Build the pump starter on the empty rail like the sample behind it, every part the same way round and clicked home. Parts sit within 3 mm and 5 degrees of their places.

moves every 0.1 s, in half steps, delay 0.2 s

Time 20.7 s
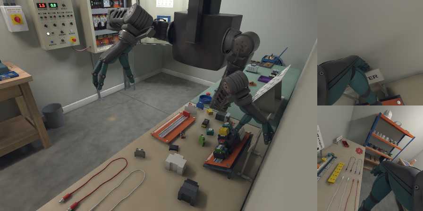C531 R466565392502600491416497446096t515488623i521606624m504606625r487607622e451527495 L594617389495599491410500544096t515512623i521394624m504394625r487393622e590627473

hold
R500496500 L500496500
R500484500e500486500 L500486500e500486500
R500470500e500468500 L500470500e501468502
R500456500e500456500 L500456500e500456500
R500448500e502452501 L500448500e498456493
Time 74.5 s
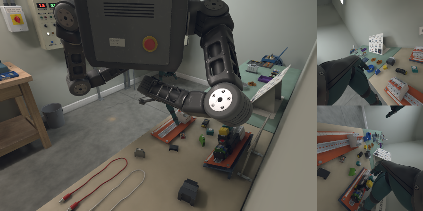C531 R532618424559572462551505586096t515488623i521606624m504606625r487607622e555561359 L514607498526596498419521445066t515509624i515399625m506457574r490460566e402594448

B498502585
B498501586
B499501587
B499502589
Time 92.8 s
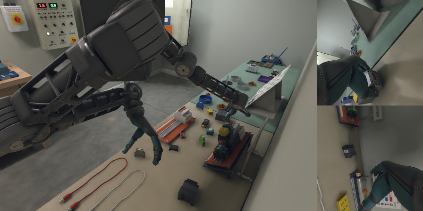C531 R488618362473572436594505465096t515488623i521606624m504606625r487607622e426561330 L611664492466591524441499419052t517486625i520419625m503419625r487420622e534576475

L489462489500540500500
L483468485500552500500
L481472478500560500500e427528567
L478478473500564500500t501451482m501516496e431518570
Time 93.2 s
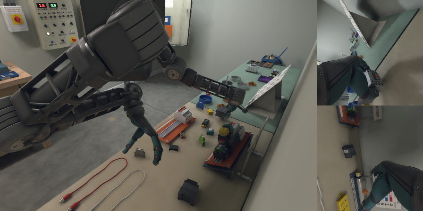C531 R488618362473572436594505465096t515488623i521606624m504606625r487607622e426561330 L610657491472591530426499433052t517486625i520419625m503419625r488420622e519585486

L473478470500564500500e435510569
L468480466500564500500
L465480463500562500500
L461482460500562500500
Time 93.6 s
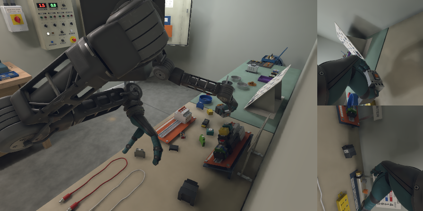C531 R488618362473572436594505465096t515488623i521606624m504606625r487607622e426561330 L604652484490591540402499479052t517486625i520419625m504419625r488420622e505588500

L460484456500564500500
L457486455498564499500
L455486452498562499500
L452486449500562500500t500451482e481462561
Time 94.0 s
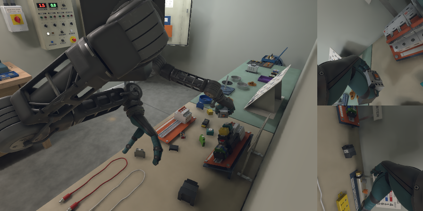C531 R488618362473572436594505465096t515488623i521606624m504606625r487607622e426561330 L597649476507591541402499520052t517486625i520419625m504419625r488420622e495584513

L452488447501562498500e492458558
L450490449498562499500e498458553
L449490446498564499500e504458547
L449490444500564500500e513456541
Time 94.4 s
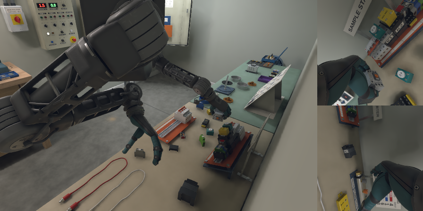C531 R488618362473572436594505465096t515488623i521606624m504606625r487607622e426561330 L586647464527591531425500566052t515487625i520419625m504419625r488419622e492576525

L451492445500562500500e526456534
L451496445498562499500
L460496456498552499500
L481496478500528500500
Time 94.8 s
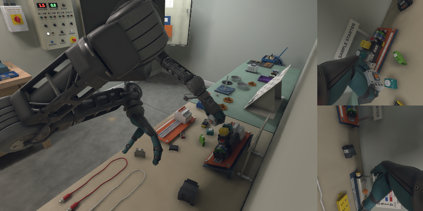C531 R488618362473572436594505465096t515488623i521606624m504606625r487607622e426561330 L574646451538591515462501593052t515487625i520419625m504419625r488419622e496567533

hold
hold
hold
hold
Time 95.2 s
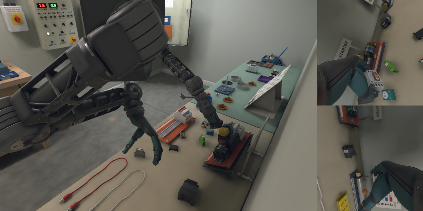C531 R488618362473572436594505465096t515488623i521606624m504606625r487607622e426561330 L572645449540591510474501597052t515487625i520419625m504419625r488419622e499565534

L504498499
hold
hold
Lt500451482
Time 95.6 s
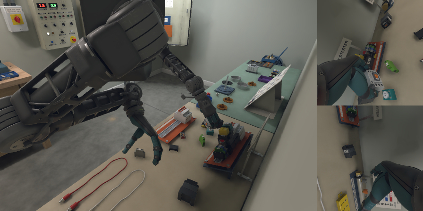C531 R488618362473572436594505465096t515488623i521606624m504606625r487607622e426561330 L572645448540591510474501597052t515487625i520419625m504419625r488419622e500565534

hold
hold
L479498478501526498500
L460498456501552498500
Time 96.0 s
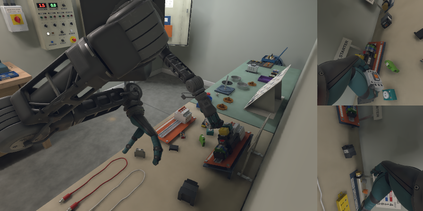C531 R488618362473572436594505465096t515488623i521606624m504606625r487607622e426561330 L572645448539591510474501596052t514487624i520420625m504419625r488419622e500565534

L454498448499562498500
L456502450498564499500
L455504452500564500500
L462504456502564499500e578464472
